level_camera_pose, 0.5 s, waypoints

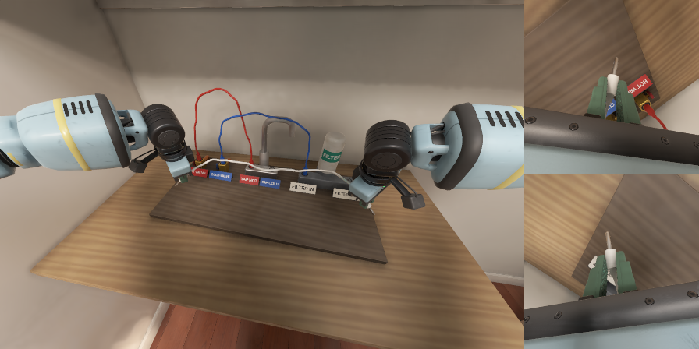R 284 367 308, 28 94 18, -79 34 -52, 14. L -249 366 407, -18 94 29, -51 -34 79, 14. Base. Head -3 41. Camera 481, 0 66 75, 100 0 0
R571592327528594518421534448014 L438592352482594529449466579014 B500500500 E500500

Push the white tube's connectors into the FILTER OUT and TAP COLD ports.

R572586338515587548403523488000 L455586356506587550416477549000
